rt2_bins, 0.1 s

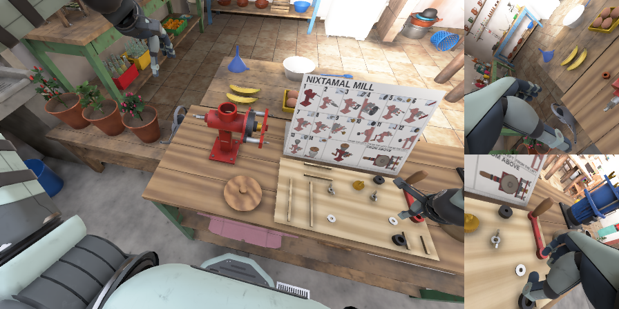R 399 -431 87, -2 7 -100, 61 -79 -7, 21, tips 14 16 90, 14 62 91, 5 37 62, -8 34 55. L 556 305 346, 0 0 -100, -100 0 0, 81, tips 13 10 103, 18 -89 104, 3 -89 105, -11 -90 102. Base. Camera 124 16 607, 56 13 -82, 23 -97 0

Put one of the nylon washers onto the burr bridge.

0 127 126 118 125 127 128 187 128 128 129 128 128 128 128 128 128 128 128 128 128 128 128 128 128 128 0 128 128 128 128 128 128 128 128 128 128 128 128 128 128 128
